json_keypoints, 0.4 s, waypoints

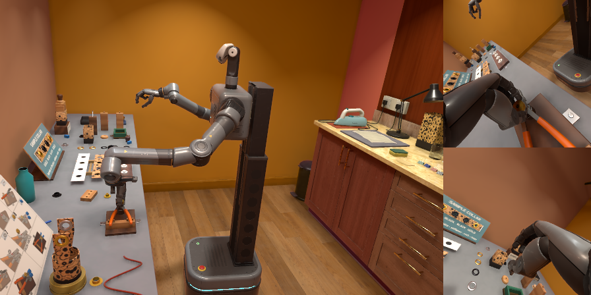R 528 -396 309, 57 -9 -82, 80 -14 58, 26, tips 16 25 124, 25 68 124, 6 68 124, -13 40 66. L 571 397 72, 0 0 -100, 3 100 0, 21, tips 19 -28 123, 25 -68 124, 6 -63 124, -14 -43 56. Base. Camera 421 1690 809, -19 -92 -34, -98 17 9
{"right": {"points": [459.7, -385.7, 407.3, 509.5, -392.9, 295.9, 546.5, -399.6, 322.4], "thumb": [16.4, 25.4, 123.6], "index": [25.5, 68.2, 124.5], "middle": [5.6, 67.8, 124.2], "ring": [-13.1, 40.5, 66.3]}, "left": {"points": [570.6, 397.5, 192.1, 571.5, 417.7, 72.0, 570.2, 376.6, 72.1], "thumb": [18.9, -27.9, 123.2], "index": [25.4, -68.1, 124.4], "middle": [5.6, -63.1, 123.5], "ring": [-13.6, -42.9, 56.5]}, "base": [0.0, 0.0, 0.000]}

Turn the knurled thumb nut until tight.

{"right": {"points": [459.1, -385.7, 407.5, 509.1, -392.9, 296.3, 545.8, -399.6, 322.6], "thumb": [16.5, 25.5, 123.6], "index": [25.6, 67.6, 124.5], "ring": [-13.3, 40.3, 65.7]}, "left": {"points": [568.4, 395.8, 192.5, 558.3, 422.2, 72.6, 580.2, 371.0, 72.4], "thumb": [17.8, -20.2, 123.2], "index": [25.6, -72.0, 124.4], "middle": [5.6, -73.4, 124.5], "ring": [-13.5, -39.7, 63.7]}, "base": [-0.1, 0.0, 0.001]}
